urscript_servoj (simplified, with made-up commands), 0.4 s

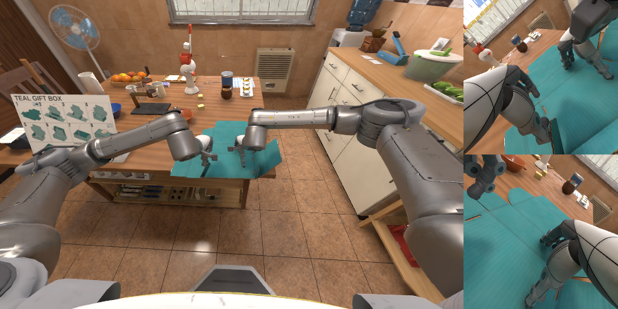R joints 79 39 -86 94 -134 57 -103, 640 -16 17, 2 5 -100, 98 20 3, 104, tips 9 -10 133, 25 111 135, 7 112 135, -11 113 132. L joints 51 51 -50 121 -146 81 -116, 577 119 73, 14 -2 -99, -98 13 -14, 27, tips 15 -21 122, 17 -81 123, 6 -47 80, -11 -43 72. Torso joints 634. Base. Head 2 47. Camera 133 2 572, 68 3 -74, 4 -100 0
right: servoj([1.3790, 0.6771, -1.4971, 1.6472, -2.3303, 0.9976, -1.7923])
right: rq_move(0)
right: set_thumb([0.009, -0.010, 0.133])
right: set_index([0.025, 0.111, 0.135])
right: set_middle([0.007, 0.112, 0.135])
right: set_ring([-0.011, 0.113, 0.132])
left: servoj([0.8907, 0.8833, -0.8661, 2.1072, -2.5561, 1.4221, -2.0311])
left: rq_move(189)
left: set_thumb([0.015, -0.021, 0.122])
left: set_index([0.017, -0.081, 0.123])
left: set_middle([0.006, -0.047, 0.080])
left: set_ring([-0.011, -0.043, 0.072])
set_torso([0.634])
set_base([0.000, 0.000, 0.0000])
set_head([0.0378, 0.8252])

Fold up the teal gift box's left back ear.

right: servoj([1.3723, 0.6707, -1.5045, 1.6126, -2.2853, 0.9725, -1.8348])
right: set_thumb([0.009, -0.008, 0.134])
right: set_index([0.025, 0.112, 0.136])
right: set_middle([0.008, 0.115, 0.136])
left: servoj([0.9468, 0.8524, -0.7838, 2.0300, -2.4971, 1.6833, -1.7932])
left: rq_move(188)
left: set_thumb([0.014, -0.020, 0.122])
left: set_middle([0.006, -0.047, 0.081])
set_torso([0.633])
set_base([0.000, 0.000, -0.0002])
